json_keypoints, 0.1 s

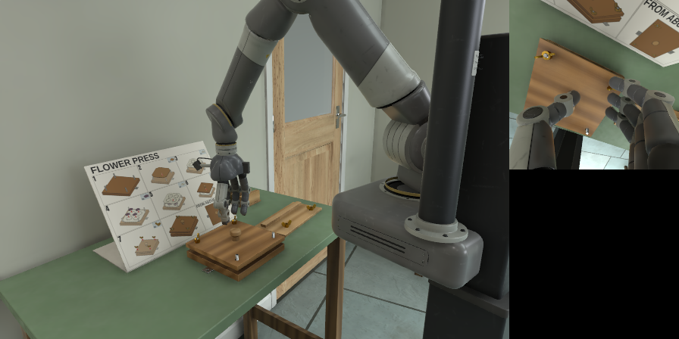R 489 214 903, 0 0 -100, 60 -80 0, 47, tips 0 -36 176, 30 33 178, 0 34 178, -30 33 178. Base. Camera -293 671 1279, 79 -55 -27, -58 -81 -3
{"arm": {"points": [488.8, 214.1, 1023.3, 469.1, 240.5, 903.2, 509.1, 187.4, 903.4], "thumb": [0.0, -36.2, 176.4], "index": [30.3, 33.1, 177.9], "middle": [0.0, 33.6, 178.5], "ring": [-30.3, 32.9, 178.1]}, "base": [0.0, 0.0, 0.000]}

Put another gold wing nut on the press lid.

{"arm": {"points": [491.2, 161.5, 1021.2, 475.5, 190.2, 901.1, 507.5, 132.5, 901.2], "thumb": [0.0, -36.1, 176.2], "index": [30.3, 33.2, 177.8], "middle": [0.0, 34.1, 178.5], "ring": [-30.3, 33.0, 178.1]}, "base": [0.1, 0.0, 0.000]}
